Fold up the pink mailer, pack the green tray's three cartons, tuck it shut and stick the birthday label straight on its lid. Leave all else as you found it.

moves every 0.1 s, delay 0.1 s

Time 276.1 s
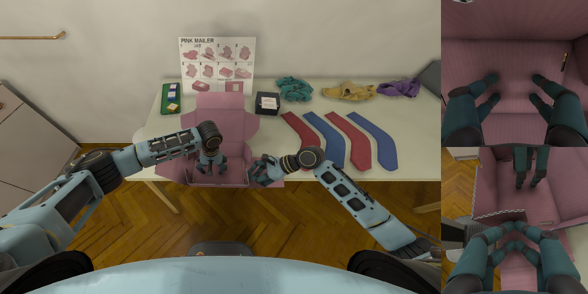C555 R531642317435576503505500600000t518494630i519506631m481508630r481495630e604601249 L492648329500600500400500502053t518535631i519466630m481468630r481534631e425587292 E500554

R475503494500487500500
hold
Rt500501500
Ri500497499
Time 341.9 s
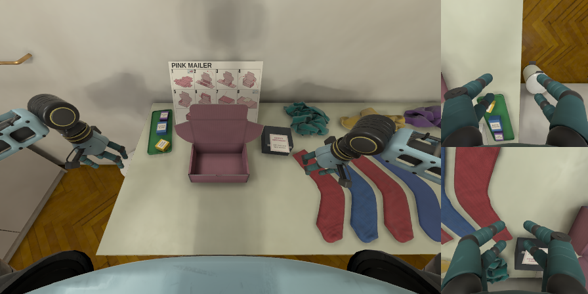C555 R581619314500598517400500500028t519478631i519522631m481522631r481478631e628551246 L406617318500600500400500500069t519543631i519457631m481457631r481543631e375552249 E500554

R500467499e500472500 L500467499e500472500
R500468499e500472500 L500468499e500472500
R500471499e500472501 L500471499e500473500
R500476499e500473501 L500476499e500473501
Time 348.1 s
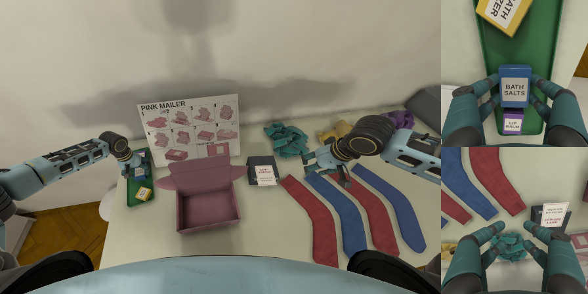C555 R581619314500598517400500500028t519478631i519522631m481522631r481478631e628552246 L407664332500600500404500471042t519530631i519471631m481471631r481530631e386573268 E500554

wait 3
L500485499
L501470498
L502457493
L505455485500501500500
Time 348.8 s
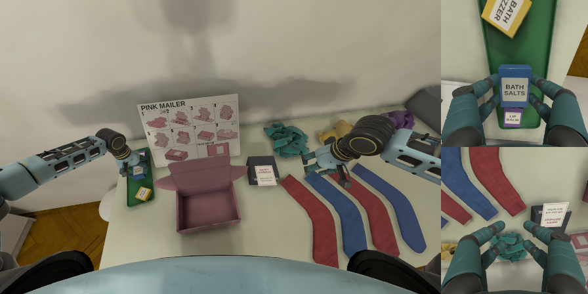C555 R581619314500598517400500500028t519478631i519522631m481522631r481478631e628552245 L408657332500600500404500471042t519530631i519471631m481471631r481530631e384570266 E500554

L510464469
L516476455500502500500
L519485444
L521489440500502499500
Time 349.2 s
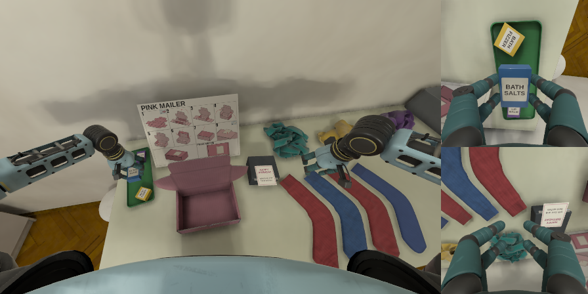C555 R581619314500598517400500500028t519478631i519522631m481522631r481478631e628552246 L412647319499600501404499472042t519530631i519471631m481471631r481530631e378564256 E500554

L522490438499502499500
L522491438499502499500
L524491441499502499500
L528492445499502499500
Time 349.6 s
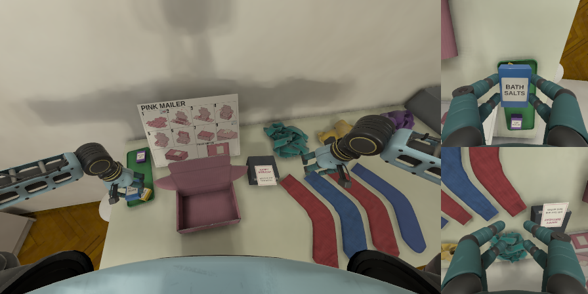C555 R581619314500598517400500500028t519478631i519522631m481522631r481478631e628553246 L418644302500600501403500474042t519530631i519471631m481471631r481530631e375559248 E500554

L535493454497502499500
L543494464495502499500
L552494477493502500500
L559495486493502500500e515534544
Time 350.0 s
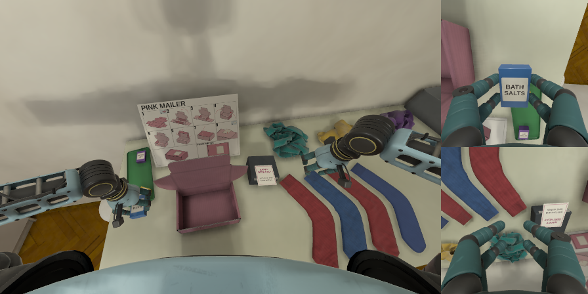C555 R581619314500598517400500500028t519478631i519522631m481522631r481478631e628553246 L433641287500600497403499477042t519530631i519471631m481471631r481530631e375559247 E500554

L563496492495502501500
L564497495499502501500
L564498498504503500500
L564499501507502499500
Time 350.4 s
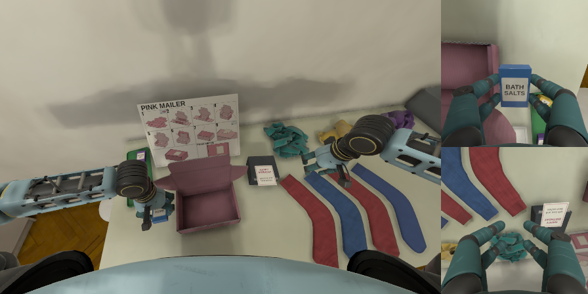C555 R581619314500598517400500500028t519478631i519522631m481522631r481478631e628553246 L454640284498600494402497479042t519530631i519471631m481471631r481530631e383572264 E500554

L564500504507502498500
L564501507504502498500
L563502509
L560502509501502499500
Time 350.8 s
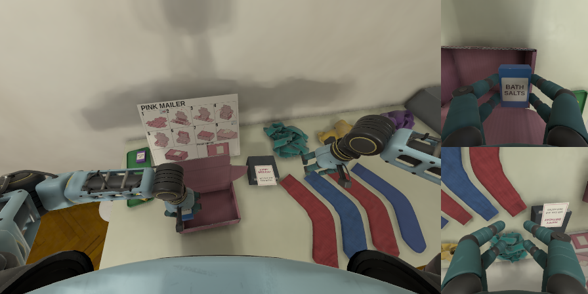C555 R581619314500598517400500500028t519478631i519522631m481522631r481478631e628553246 L473641287499600500402499481042t519530631i519471631m481471631r481530631e395582275 E500554

L543501506
hold
hold
hold
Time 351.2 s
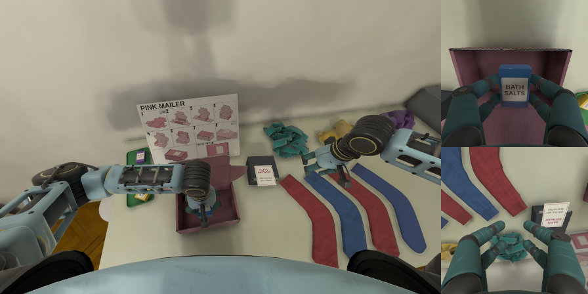C555 R580619314500598517400500500028t519478631i519522631m481522631r481478631e627553246 L487641289499600500402499482042t519530631i519471631m481471631r481530631e410588284 E500554

hold
hold
L500514499e500501499
L500529499
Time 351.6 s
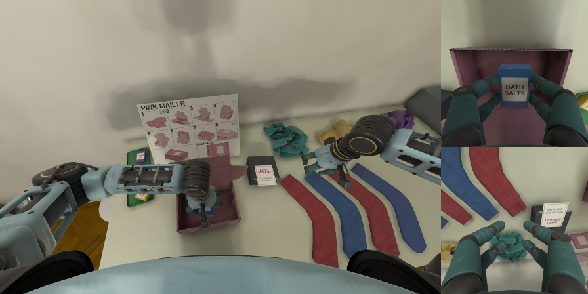C555 R580619314500598517400500500028t519478631i519522631m481522631r481478631e628553246 L487641289500600500402500483042t519530631i519471631m481471631r481530631e411588284 E500554

L500540499
L500542499
L500537499
L499532499
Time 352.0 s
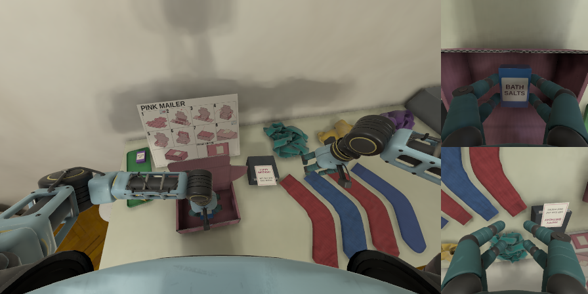C555 R580619314500598517400500500028t519478631i519522631m481522631r481478631e628553246 L487656289500600500402500483042t519530631i519471631m481471631r481530631e412592281 E500554

L499526499
L499523499
L499515499
hold
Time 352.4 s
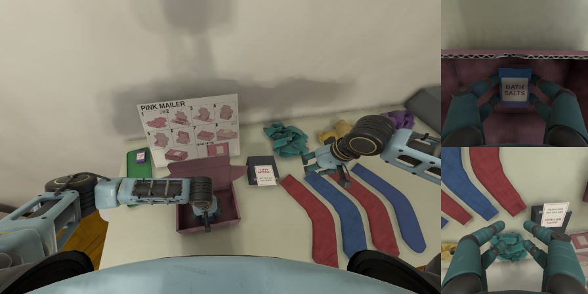C555 R580619314500598517400500500028t519478631i519522631m481522631r481478631e628553246 L487664289500600500402500483042t519530631i519471631m481471631r481530631e413594280 E500554

hold
hold
L499500499
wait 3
Lt500495499i500509498m500509498r500491498
Lt500499500i500502500m500502500r500498500
Lt500502500i500498500m500498500r500502500
Lt500504500i500496500m500496500r500504500
Lt500506500i500494500m500494500r500506500
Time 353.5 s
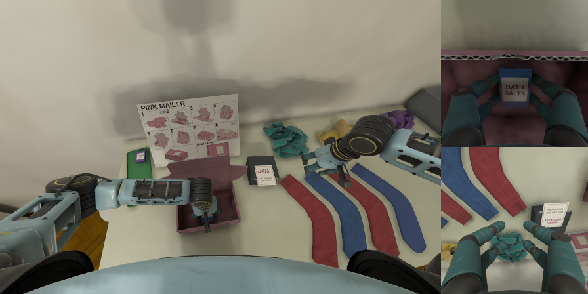C555 R580619314500598517400500500028t519478631i519522631m481522631r481478631e628553246 L487665289500600500402500483047t519532631i519469631m481469631r481532631e413594280 E500554

Lt500506500i500494500m500494500r500506500
Lt500503500m500496500r500503500
Li500498500
hold
hold
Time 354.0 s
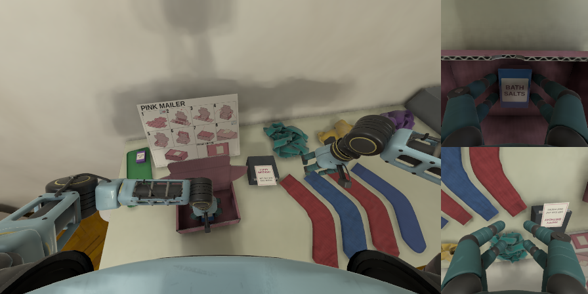C555 R580619314500598517400500500028t519478631i519522631m481522631r481478631e628553246 L487665289500600500402500483057t519537631i519464631m481464631r481536631e413594280 E500554

L499491499
L499472499
L499453499
L497442499
L489445498t500495500i500505500m500505500r500495500
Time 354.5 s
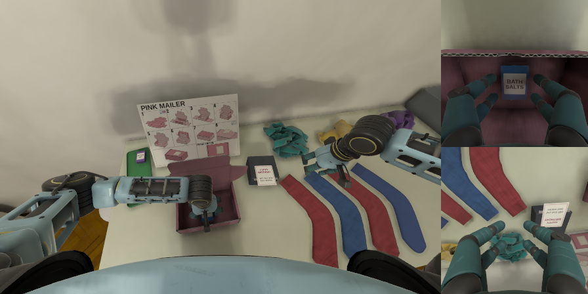C555 R580619314500598517400500500028t519478631i519522631m481522631r481478631e628553246 L487657289500600500402500483057t519537631i519464631m481464631r481536631e411593281 E500554

L472460495
L455476492499499501500t500495500i500505500m500505500r500495500
L442487489t500494500i500509499m500509499r500491499
L436493489498499501500t500498500i500501500m500501500r500498500
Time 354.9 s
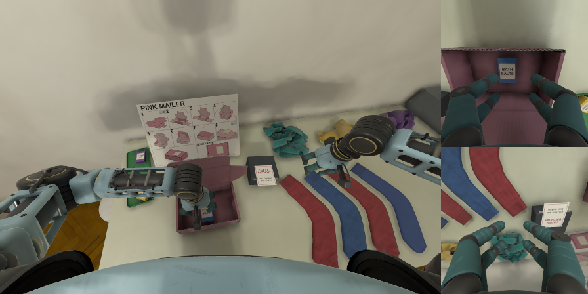C555 R580619314500598517400500500028t519478631i519522631m481522631r481478631e628553246 L480642288500600500402501482049t519533631i519468631m481468631r481533631e403586280 E500554

L434496490495499502500
L434498493493499502500
L434500496493499501500t500501500r500502500
L434501499
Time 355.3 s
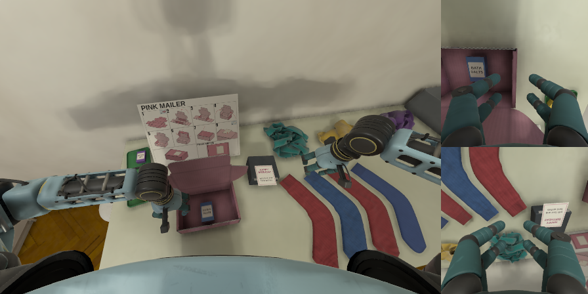C555 R581619314500598517400500500028t519478631i519522631m481522631r481478631e628553246 L459640285499600496402499481044t519530631i519470631m481470631r481530631e386576267 E500554

L434502502501499499500
L436503507505499499500
L441504514507499500500
L449505524506499501500
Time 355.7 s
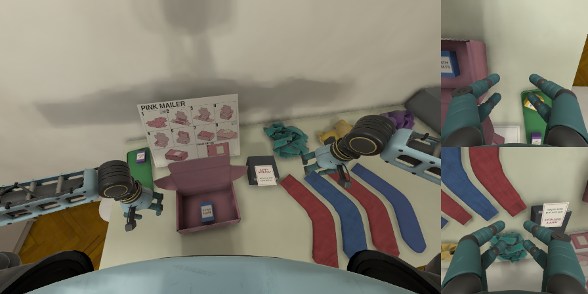C555 R581619314500598517400500500028t519478631i519522631m481522631r481478631e628553246 L434641286501600496402500480045t519531631i519469631m481469631r481531631e374558246 E500554

L459505536
L468506547502499501500
L474506555
L478506559
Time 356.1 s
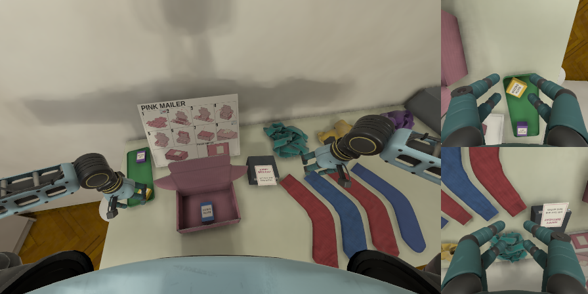C555 R581619314500598517400500500028t519478631i519522631m481522631r481478631e628553246 L420643299500600500402500479045t519531631i519469631m481469631r481531631e375558247 E500554

L480506561e511518535
L480506561501499501500
L480506562
L480506562
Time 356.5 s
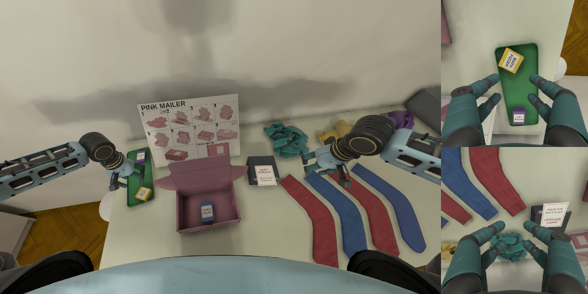C555 R581619314500598517400500500028t519478631i519522631m481522631r481478631e628553246 L413645317500600499402500479045t519531631i519469631m481469631r481531631e377563255 E500554

L481506562
L481506562501499500500
L481506562
L483506554
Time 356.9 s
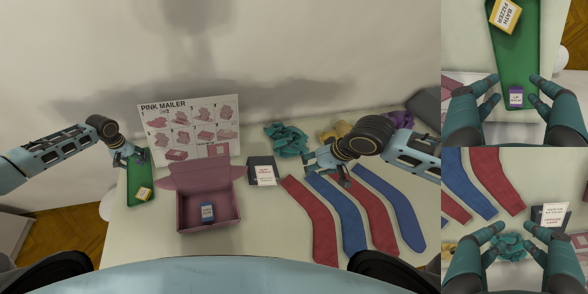C555 R581619314500598517400500500028t519478631i519522631m481522631r481478631e628553246 L406648338500600500402500478045t519531631i519469631m481469631r481531631e385569268 E500554

L490503535
hold
hold
hold
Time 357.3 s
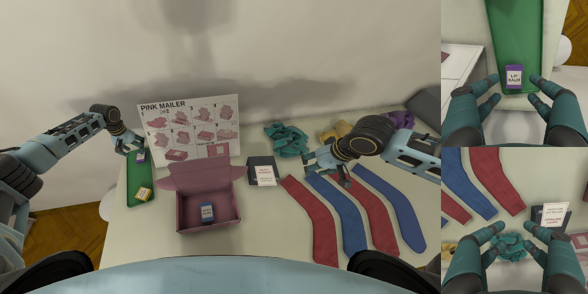C555 R581619314500598517400500500028t519478631i519522631m481522631r481478631e628552245 L401649352501600500403501477045t519531631i519469631m481469631r481531631e393572278 E500554

hold
hold
hold
hold
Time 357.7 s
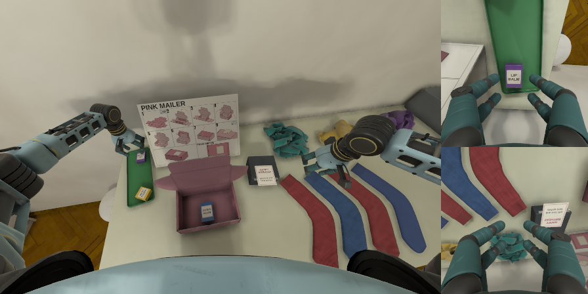C555 R581619314500598517400500500028t519478631i519522631m481522631r481478631e628552246 L402649352500600500403500477045t519531631i519469631m481469631r481531631e393572279 E500554

L502499499
hold
hold
hold
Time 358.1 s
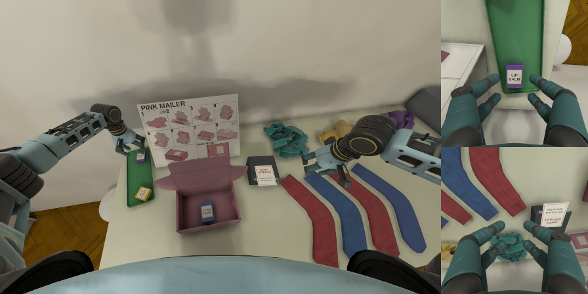C555 R581619314500598517400500500028t519478631i519522631m481522631r481478631e628552245 L402649352500600500403500477045t519531631i519469631m481469631r481531631e393572279 E500554

L500514500500501500500
L501526500
L501532499
L500529499500501500500
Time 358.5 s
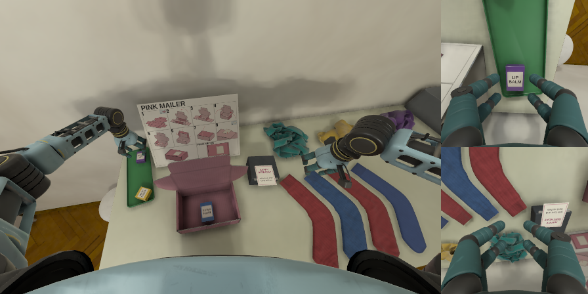C555 R581619314500598517400500500028t519478631i519522631m481522631r481478631e628552245 L402656352500600500402500478045t519531631i519469631m481469631r481531631e396575280 E500554

L500525499
L500522499
L500515498
hold
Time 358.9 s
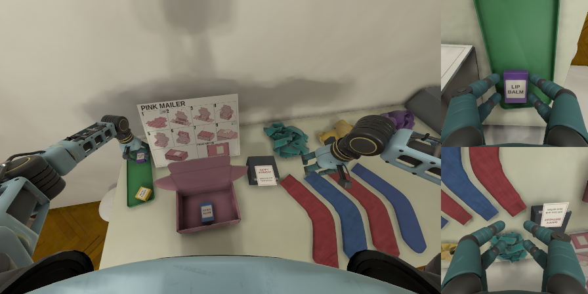C555 R581619314500598517400500500028t519478631i519522631m481522631r481478631e628552245 L402664352500600500402500479045t519531631i519469631m481469631r481531631e400578282 E500554

hold
L500500499t500494500i500506500m500506500r500494500
Lt500499500i500502500m500502500r500498500
Lt500495499i500508499m500508499r500492499
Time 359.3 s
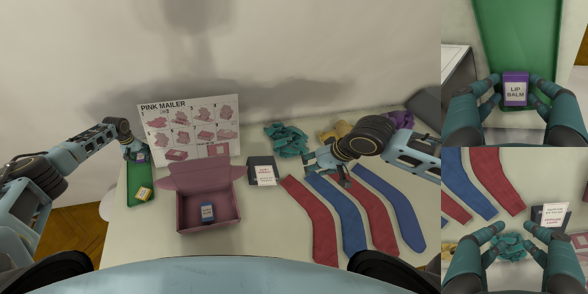C555 R581619314500598517400500500028t519478631i519522631m481522631r481478631e628552245 L402664352500600500402500479041t519529631i519471631m481470631r481529631e400579282 E500554

L500500499t500492498i500513497m500513497r500486497
Lt500489498i500516496m500516496r500484496
Lt500491498
hold
L501500499
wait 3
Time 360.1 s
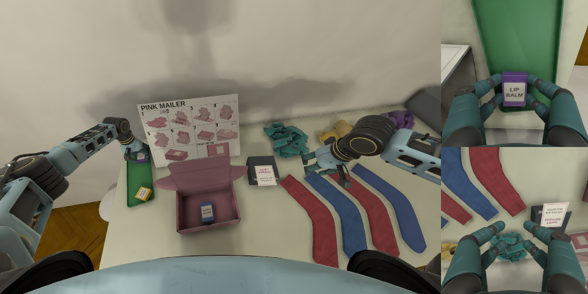C555 R581619314500598517400500500028t519478631i519522631m481522631r481478631e628552245 L402665352500600500402500479035t519526630i519474631m481474631r481526631e400579282 E500554

L500485499
L500469498e485484495
L502457492500502500500e476477488
L505455482500505500500
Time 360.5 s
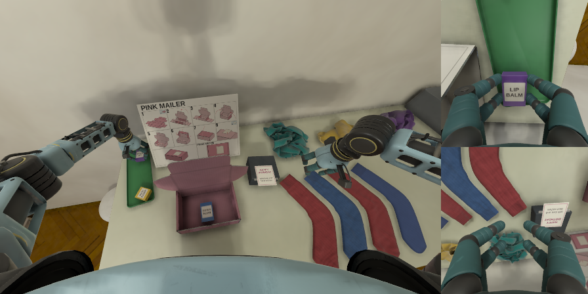C555 R581619314500598517400500500028t519478631i519522631m481522631r481478631e628552245 L403657352500600500402500479035t519526630i519474631m481474631r481526631e396575280 E500554

L510465466500510500500
L515477452499515500500
L518487442499519500500
L520491437499520499500
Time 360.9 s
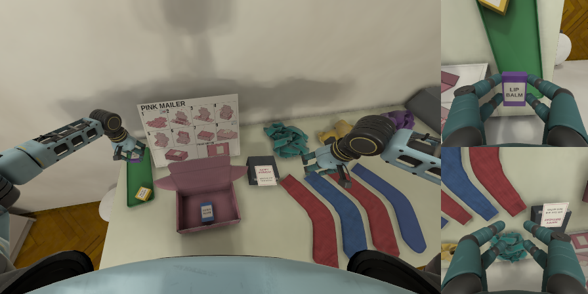C555 R581619314500598517400500500028t519478631i519522631m481522631r481478631e628552245 L407648339499600501400499494035t519526630i519474631m481474631r481526631e385569269 E500554

L520492436499521499500
L521493435499521499500
L521493436499521499500
L521493436499521499500
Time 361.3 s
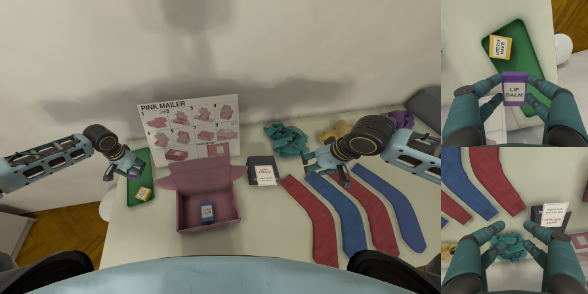C555 R581619314500598517400500500028t519478631i519522631m481522631r481478631e628553246 L414645318499600501402499518035t519526630i519474631m481474631r481526631e377563255 E500554

L520493435499521499500
L521493436499521500500
L525493441499520500500
L531493448498520500500
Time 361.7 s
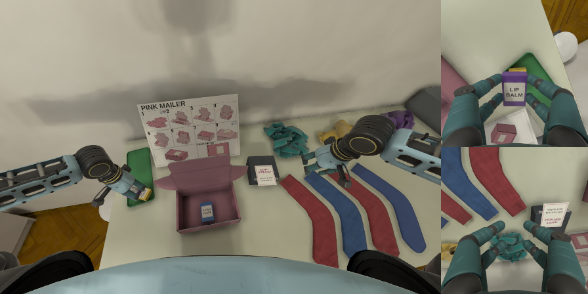C555 R581619314500598517400500500028t519478631i519522631m481522631r481478631e628553246 L421643297499600501409499541035t519526630i519474631m481474631r481526631e374556245 E500554

L540494460495521499500
L548494471493521498500
L556495482492521499500e511528539
L561496489494520500500e520535551
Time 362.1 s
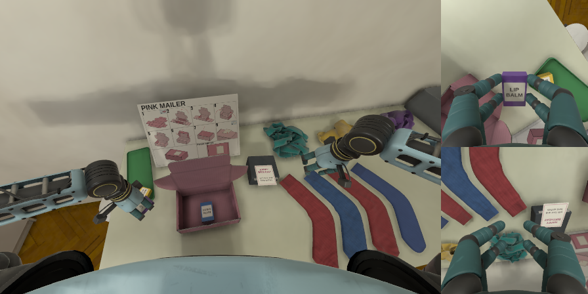C555 R581619314500598517400500500028t519478631i519522631m481522631r481478631e628553246 L436641286500600495422503562035t519526630i519474631m481474631r481526631e376561250 E500554

L564496495498520500500e528539555
L565497499503520500500e534539553
L565498503506521498500
L565500507507520498500
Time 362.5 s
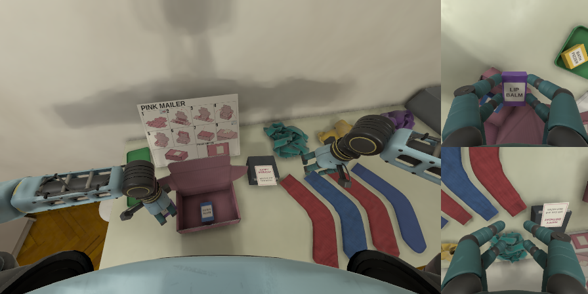C555 R580619314500598517400500500028t519478631i519522631m481522631r481478631e628553246 L458640285498600496439502579035t519526630i519474631m481474631r481526631e386574268 E500554

L564501511505520498500
L564501513502520498500
L564501514501521499500
L564501514500521499500
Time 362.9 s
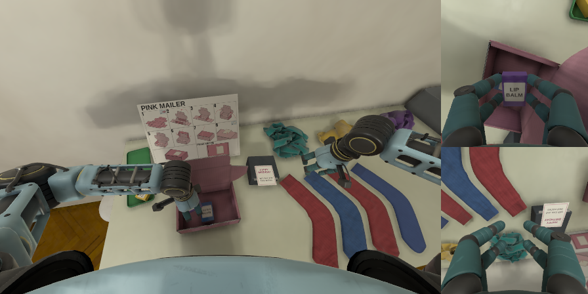C555 R580619314500598517400500500028t519478631i519522631m481522631r481478631e628553246 L480641290499600499459500591035t519526630i519474631m481474631r481526631e404583283 E500554

L564501514500520499500
L561501513501519499500
L543500509501513499500
hold
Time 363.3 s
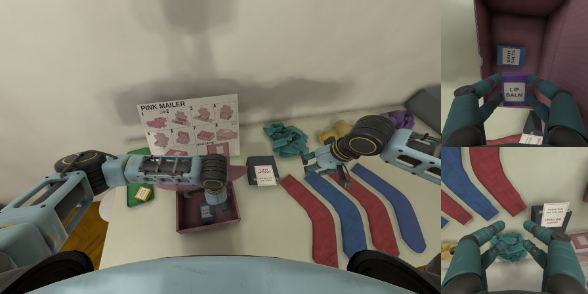C555 R580619314500598517400500500028t519478631i519522631m481522631r481478631e628553246 L500641294499600500480500598035t519526630i519474631m481474631r481526631e424586292 E500554

hold
hold
L498500499500500499500
hold
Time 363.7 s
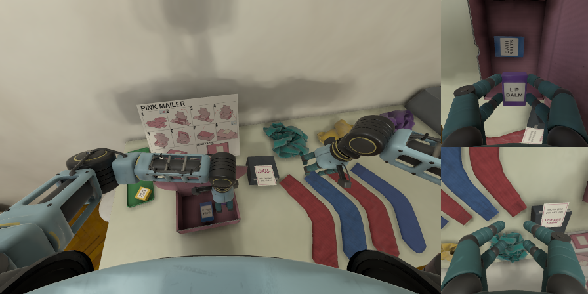C555 R580619314500598517400500500028t519478631i519522631m481522631r481478631e628553246 L502641295500600500482500598035t519526630i519474631m481474631r481526631e426586292 E500554

L499508499
L498522499
L496535499
L495542499
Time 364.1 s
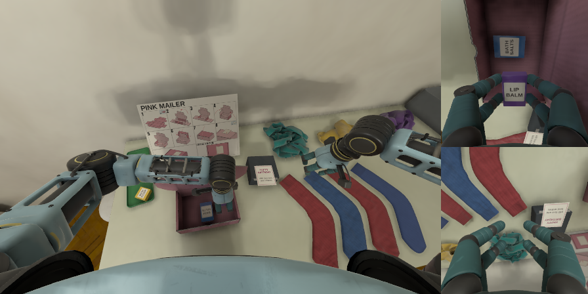C555 R580619314500598517400500500028t519478631i519522631m481522631r481478631e628553246 L501647295499600500482500598035t519526630i519474631m481474631r481526631e425587291 E500554

L495541499
L497536499
L498530499
L499526499
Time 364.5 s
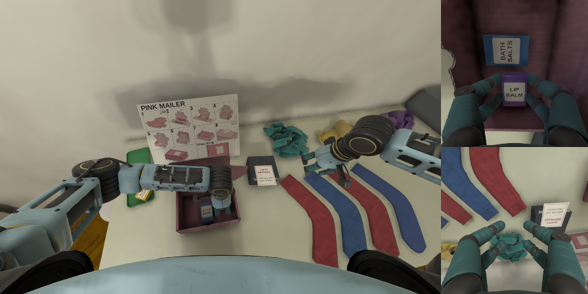C555 R580619314500598517400500500028t519478631i519522631m481522631r481478631e628553246 L501659295500600500482500598035t519526630i519474631m481474631r481526631e426591289 E500554

L499520499
L499511499
hold
hold
